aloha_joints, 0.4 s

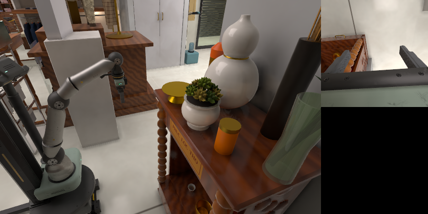R joints 0 15 7 53 -2 112 6, 491 37 682, 0 0 -100, 0 100 0, 110. Torso joints 15. Camera 410 -878 1190, 29 78 -55, 94 -34 0
[0.001, 0.259, 0.123, 0.927, -0.034, 1.957, 0.106, 1.00, 0.015]

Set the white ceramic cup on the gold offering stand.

[0.069, 0.186, 0.089, 1.215, -0.043, 1.699, 0.016, 1.00, 0.015]
